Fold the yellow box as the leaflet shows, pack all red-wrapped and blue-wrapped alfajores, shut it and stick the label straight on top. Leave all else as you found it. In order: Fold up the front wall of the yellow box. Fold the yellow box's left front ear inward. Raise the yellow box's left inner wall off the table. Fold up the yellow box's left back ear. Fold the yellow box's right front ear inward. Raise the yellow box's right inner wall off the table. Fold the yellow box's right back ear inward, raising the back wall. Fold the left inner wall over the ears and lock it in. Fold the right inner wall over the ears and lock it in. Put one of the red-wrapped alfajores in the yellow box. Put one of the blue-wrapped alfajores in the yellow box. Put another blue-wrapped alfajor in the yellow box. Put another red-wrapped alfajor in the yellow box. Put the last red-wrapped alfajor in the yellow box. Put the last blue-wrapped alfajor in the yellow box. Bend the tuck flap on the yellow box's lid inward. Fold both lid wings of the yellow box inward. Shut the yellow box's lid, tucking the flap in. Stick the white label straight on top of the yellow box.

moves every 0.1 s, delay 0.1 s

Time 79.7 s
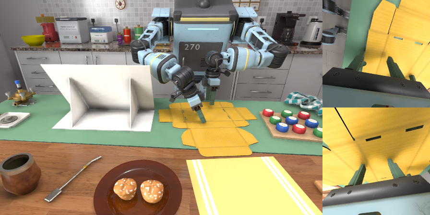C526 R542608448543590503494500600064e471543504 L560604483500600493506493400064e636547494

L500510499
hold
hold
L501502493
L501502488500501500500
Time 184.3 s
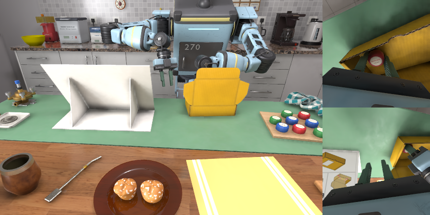C526 R504581480511593464596500528030e429523531 L544607477495600492581499441044e623553496

L500500500500500500509
hold
hold
hold
L500496500
L500486500
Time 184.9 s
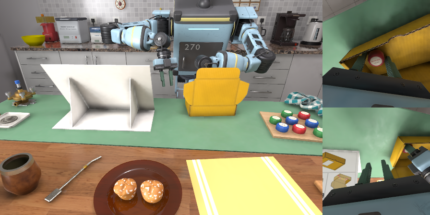C526 R504581480511593464596500528030e429523531 L544607477495600492581499441053e623553496

L500474500
L500462500
L509460500500497500500
L529470500499491500500
L549483499499484500500e544494502
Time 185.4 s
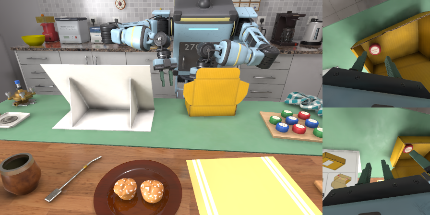C526 R504581480511592464596500528030e429523531 L545592477495599491582499442053e624547493

L562493499499480500500e555498509
L566499499498479500500e558501515
L567502499498479500500e559501521
L567502499498478500500e556499525
L568500498498478500500e555495529
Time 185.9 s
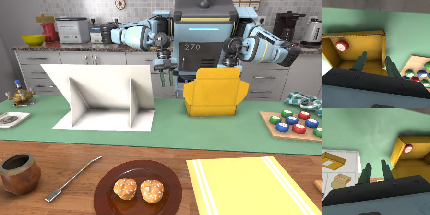C526 R504581480511592464596500528030e429524531 L581588476499599486598498479053e653546499

L565502493498478499500e548494529
L559502482498477499500e537493525
L549503469498477500500e522494516
L535504453498479500500e504496502
L523505441498481500500
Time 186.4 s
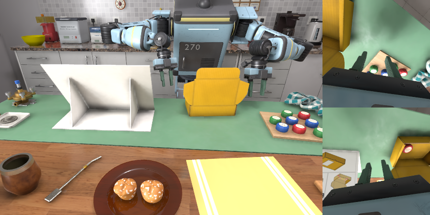C526 R504581480511592464596500528030e429524531 L612589466505598483598498522053e676543513

L516505436498484500500
L512507436499487499500
L510507437499488499500
L507506445498490500500
L505504459498493500500e473493483
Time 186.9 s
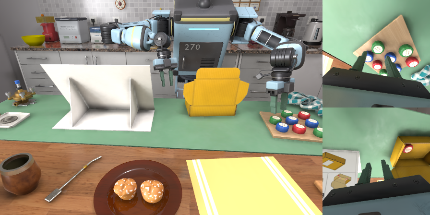C526 R504581480511593464596500528030e429523531 L621593432511598484588498548053e663542503

L502502474499496500500
L500501488
hold
hold
hold
hold
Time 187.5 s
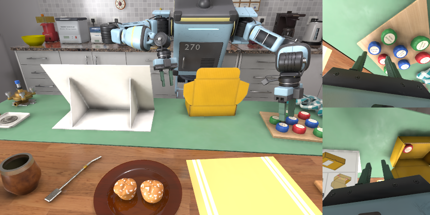C526 R504581480511593464596500528030e429523531 L622594422512598483585499553053e654540498

L499505499499497500507
L499511497500495500500
L499518497500494500500
L499521497500495500500
L500520499
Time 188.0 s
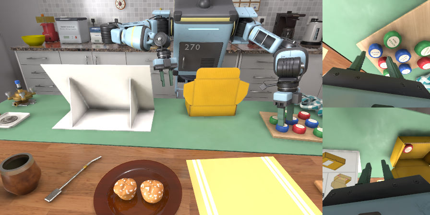C526 R504581480511593464596500528030e429523531 L621599421513598484581499559060e652542498

L500516500
L501510500
hold
hold
hold
L500500500500499500497
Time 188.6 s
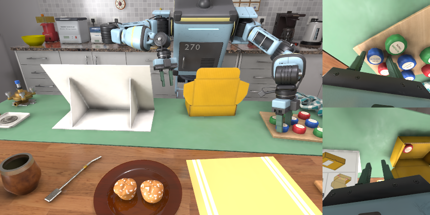C526 R504581480511593464596500528030e429523531 L621605421513598484580499560060e650545498

L500500500500499500496
hold
L500500500500501500497
hold
L500500500500500500497
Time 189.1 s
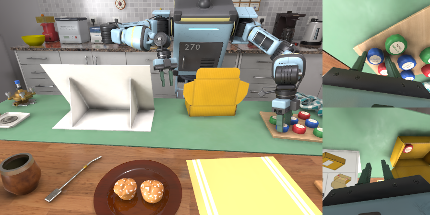C526 R504581480511593464596500528030e429524531 L621605421513598484580499560053e650545498

hold
L500500500500500500497
hold
L500500500500500500497
hold
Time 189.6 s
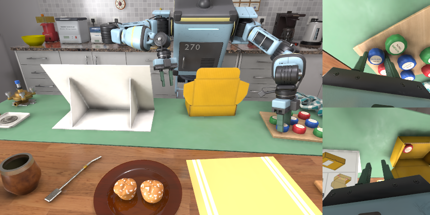C526 R504581480511593464596500528030e429524531 L621605421513598484580499560044e650545498

L500500500500500500497
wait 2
L500494500500500500496
L500484500500500500509
L499473504
L498464512500502500500
L496468526500504500500e525489508
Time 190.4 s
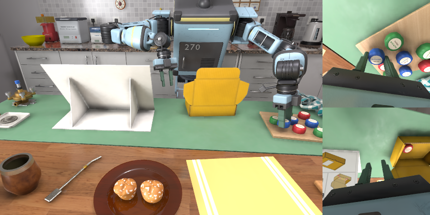C526 R504581480511593464596500528030e429524531 L621599422513598484580500560043e652543498

L495482542500507500500
L493494553501509500500
L491499559501510500500
L489500560501510500500
L487500561501510500500e523502519
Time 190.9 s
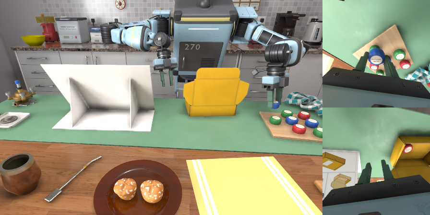C526 R504581480511593464596500528030e429523531 L618589444511598481588500548043e668543507

L480499557501511500500e514501512
L467499548501511500500e498505500
L454500534501511500500e480508487
L444501514501510500500e463509476
L440501498501509500500e452508471
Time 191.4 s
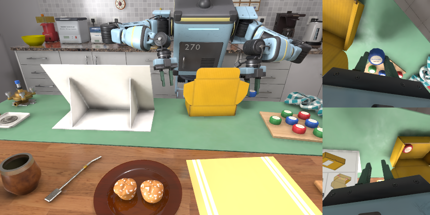C526 R504581480511593464596500528030e429523531 L606588471507598480595499532043e671545510

L438502491500508500500e447506472
L438501489500508500500e445503476
L438501488500508501500e444501481
L439502488500508501500e446499485
L441502489500508501500e447497489
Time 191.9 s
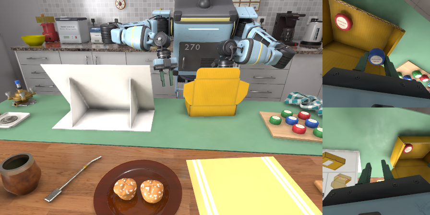C526 R504581480511593464596500528030e429523531 L570589468504598480599499514043e642548496

L448501490499507500500e452495493
L462501492499505500500
L476501495500503501500
hold
L498500499
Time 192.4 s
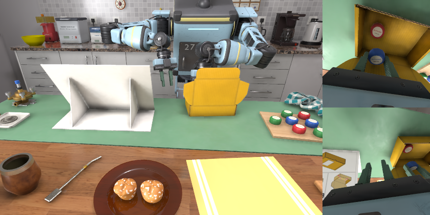C526 R504581480511593464596500528030e429523531 L546590464502598480600499504043e619546493

hold
hold
L500510497
L500522495
L500531496
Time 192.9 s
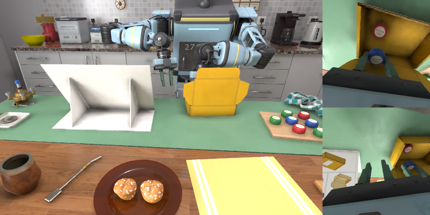C526 R504581480511593464596500528030e429523531 L545593463501598480600499503043e619546493

L500534499
L500528500
L500518500
L500509500
hold
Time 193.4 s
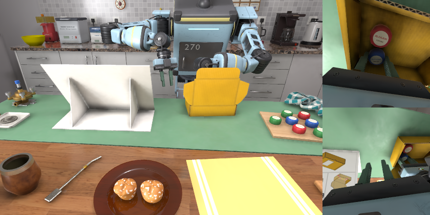C526 R504581480511593464596500528030e429523531 L545607462501598480600499503043e618553496

hold
L500501500500500500510
hold
hold
hold
L500494500e500494497
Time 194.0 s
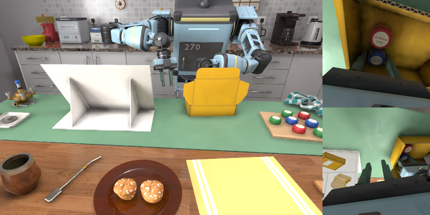C526 R504581480511593464596500528030e429523531 L545607462501598480600500503053e618554496

L500484500
L500471501
L499461504
L510461507
L528471510
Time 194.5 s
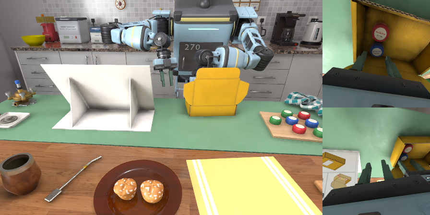C526 R504581480511593464596500528030e429523531 L545596463501598480600500503053e619548494

L546484511501501500500e545495501
L557495511e556498507
L563500511502502499500e560500513
L564502512e561500519
L564502512502501500500e560498524
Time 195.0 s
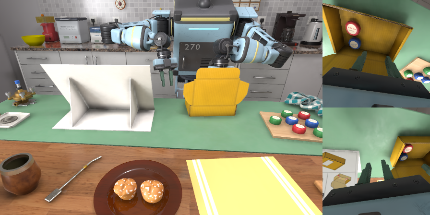C526 R504581480511592464596500528030e429523531 L570587468501598481600499501053e643546496

L564502511502502500500e558495528
L564503505e555493532
L562503495502502499500e547490532
L559504481e536489527
L552506467501501500500e522490517
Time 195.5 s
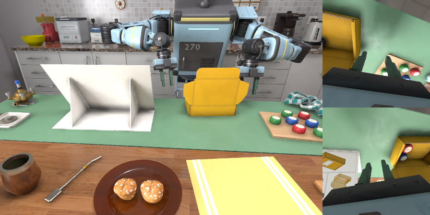C526 R504581480511592464596500528030e429523531 L605588471500599483600499498053e674543512

L545507457501501500500
L540505451501501500500
L538506450501501500500
L535506452501501499500
L530505459500501499500
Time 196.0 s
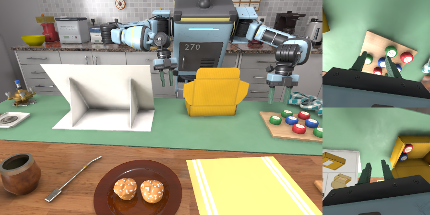C526 R504581480511592464596500528030e429523531 L629592448499599486600500496053e679540515

L521504471
L512503483
L504501493
L500500498
hold
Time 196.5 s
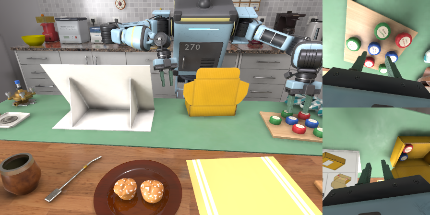C526 R504581480511593464596500528030e429523531 L640594434500599486600499495053e675540511

L499500500
hold
L499500500500500500506
L499501500500496500500
L500503500500492500500
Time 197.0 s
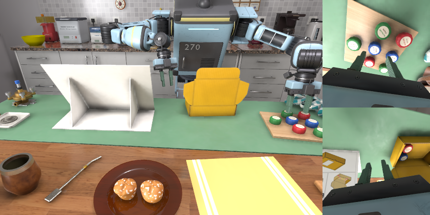C526 R504581480511593464596500528030e429524531 L639594434500599486600499495058e674540510

L500504501500488500500
L499505501500485500500e498500498
L499505501500484500500
L499505500500485500500
L500505501500485500500
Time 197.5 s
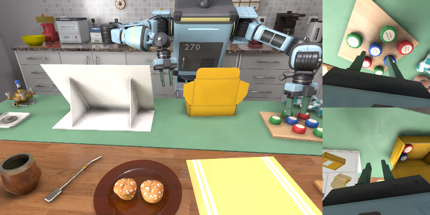C526 R504581480511593464596500528030e429524531 L639596435504599486598499521059e674540510

L500506501500484500500
L499509500500486500500
L499512500500489500500
L500516500500493501500
L500518500
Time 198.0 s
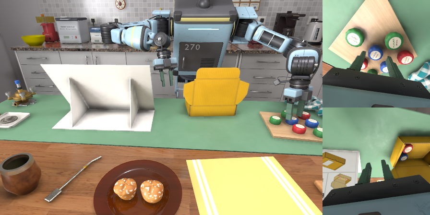C526 R504581480511593464596500528030e429524531 L639601435507599488589499545059e671543509

L500512500
L500504500
hold
hold
L500500500500500500497
L500500500500500500496
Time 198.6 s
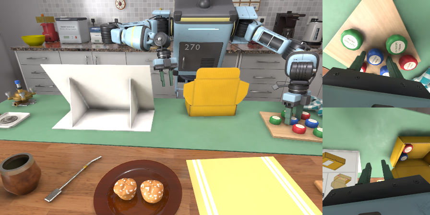C526 R504581480511593464596500528030e429523531 L639605435507599488589500545059e671545509

hold
L500500500500500500497
hold
L500500500500500500497
hold
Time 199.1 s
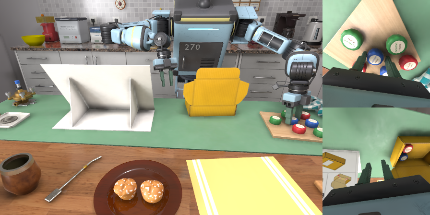C526 R504581480511593464596500528030e429524531 L639605435507599488589500546049e671545509

L500500500500500500497
hold
L500500500500500500497
hold
hold
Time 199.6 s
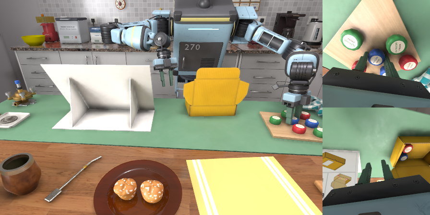C526 R504581480511593464596500528030e429524531 L639605435507599488589499546044e671545509

L500498500
L500488500
L499476501
L494466509500501500500e508485501
L486462519500503499500e512484504
L474474535500505499500e513492508
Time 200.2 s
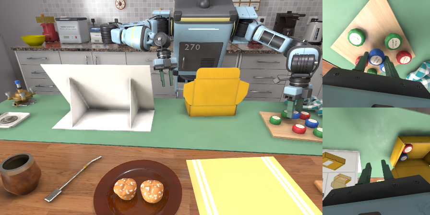C526 R504581480511593464596500528030e429523531 L637596436507599488589500545044e673542510

L465490547500506500500
L462497552500507501500
L460499553501507500500
L456500549501507500500
L449501544501508500500e485508489
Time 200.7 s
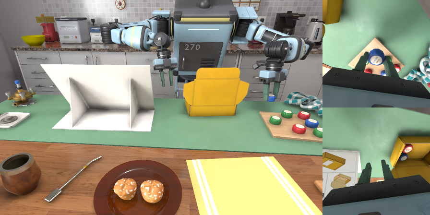C526 R504581480511593464596500528030e429524531 L620588461506599486594499534044e678541514

L443501534501507500500
L438502523501506500500
L435503513501506501500
L434502507501506501500e447498470
L435502504500505500500e445490472
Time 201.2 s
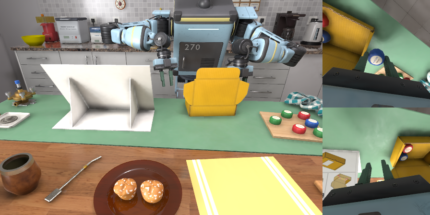C526 R504581480511593464596500528030e429524531 L589589477504599487598499522044e660548503

L439502504500505500500
L452502504500504501500
L468501503500503501500
L484500501
hold
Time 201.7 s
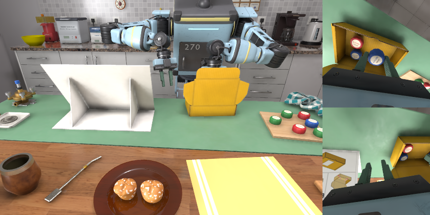C526 R504581480511593464596500528030e429523531 L562590480503599487599499515044e635546494

hold
hold
L501511501
L502522501
L502531501
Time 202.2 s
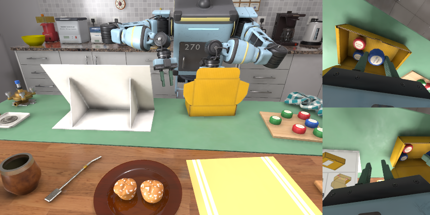C526 R504581480511592464596500528030e429523531 L559592480503599486599499514044e634547494

L502533500
L501528500e502510505
L500519500e501505502
L500509500
hold
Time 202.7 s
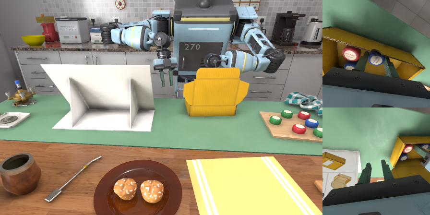C526 R504581480511593464596500528030e429523531 L560607480503599487599499514044e635553497

hold
hold
L500501500500500500509
hold
hold
hold
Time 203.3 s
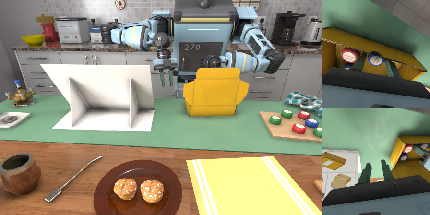C526 R504581480511593464596500528030e429524531 L560607480503599487599499514053e635554497

L500493500
L500481500
L500468500
L500458500
L514461499500502500500
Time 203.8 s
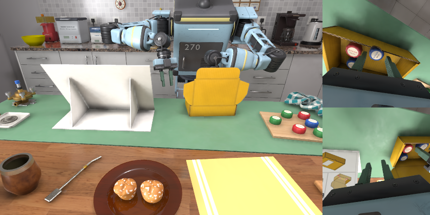C526 R504581480511593464596500528030e429524531 L560602480502599487599499514053e635551496

L538474497499506500500e538483503
L558489495498509500500e558487513
L567497494498511500500e566490523
L568501493498511500500e565490531
L567502489498511500500e561488536
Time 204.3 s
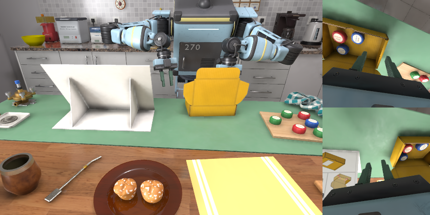C526 R504581480511593464596500528030e429524531 L578588478501599484600500504053e657543500

L563503480498511500500e550488535
L556504467498511500500e535489528
L548504454498510499500e518491515
L539505444498509499500e503495502
L532506439499509500500e493498492
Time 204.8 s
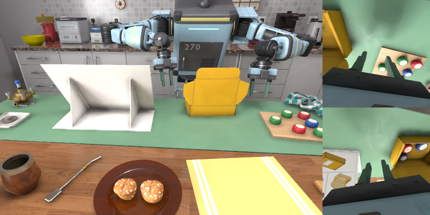C526 R504581480511592464596500528030e429523531 L614589463496598480598500481053e681537516

L529506438499509500500
L528505439498508500500
L526504442498508500500
L523505450498507500500
L516504462498505500500
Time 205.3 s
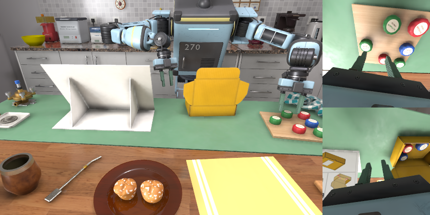C526 R504581480511593464596500528030e429523531 L631592430492598479594500466053e673537508

L509502476499503499500
L503501490499501499500
hold
L499500500
hold
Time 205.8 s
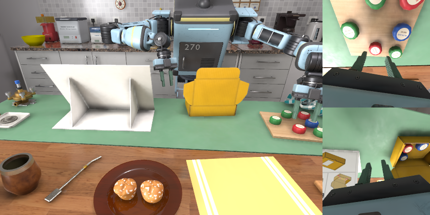C526 R504581480511593464596500528030e429523531 L636593419491597478592499461053e666537503

L499503500500500500507
L499509499
L499516499
L500520499
L500520499e496505499
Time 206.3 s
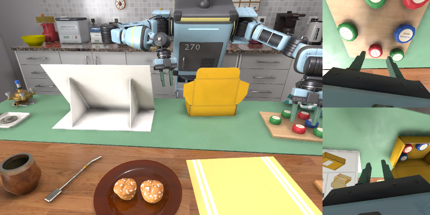C526 R504581480511593464596500528030e429524531 L636598418491597478592499461060e665538503

L500518500
L500512500
hold
hold
L500500500
